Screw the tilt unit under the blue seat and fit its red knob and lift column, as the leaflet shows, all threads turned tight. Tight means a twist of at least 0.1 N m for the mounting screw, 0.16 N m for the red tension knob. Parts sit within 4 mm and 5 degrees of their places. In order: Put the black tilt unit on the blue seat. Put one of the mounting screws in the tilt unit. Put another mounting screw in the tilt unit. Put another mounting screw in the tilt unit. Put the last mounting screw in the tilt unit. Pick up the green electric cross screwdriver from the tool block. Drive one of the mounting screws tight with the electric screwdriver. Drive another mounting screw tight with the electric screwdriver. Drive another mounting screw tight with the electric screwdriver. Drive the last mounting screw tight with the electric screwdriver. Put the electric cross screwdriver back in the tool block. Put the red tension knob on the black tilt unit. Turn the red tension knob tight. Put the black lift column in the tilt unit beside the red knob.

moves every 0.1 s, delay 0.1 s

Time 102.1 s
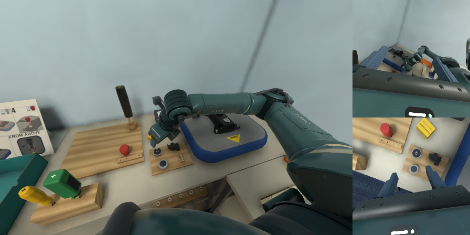C539 R482588325468591527564499577068e575551327 L423497294582507557558484420110e371561229 E479539

R450487473498480500500
R451487474499481499500
R450487474499481499500
R450488473499480499500
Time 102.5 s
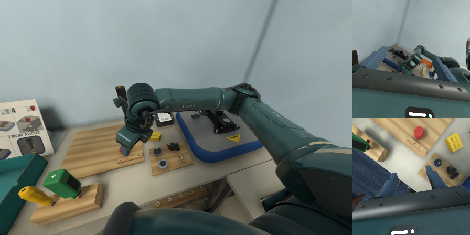C539 R460583314464592516539500592068e552548330 L423497294582507557558484420110e371561229 E479539

R449489473499480499500
R448491473500480499500
R446493473500479499500
R446496473500479499500
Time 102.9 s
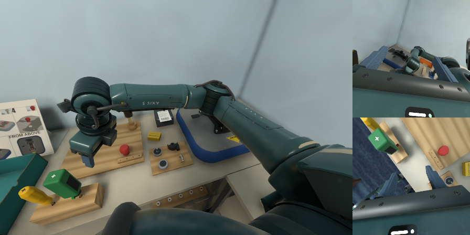C539 R437578302463593503509500600068e529545327 L423497294582507557558484420110e371561229 E479539

R447498475500480499500
R451500478500481499500
R464501484500485499500
R477501490500491500500
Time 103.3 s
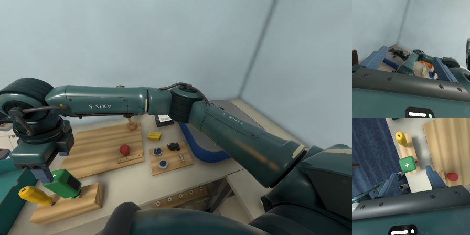C539 R415578291467594492479501598068e507542316 L423497294582507557558484420110e372561229 E479539

R489501496501496501500
L500500500
hold
hold
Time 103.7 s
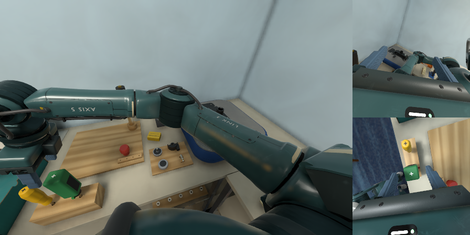C539 R411578289467594491473500596068e501542311 L423497293582507557557484420110e371561229 E479539

hold
hold
R500500501
hold
R500500501
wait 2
R499503499
R499508498
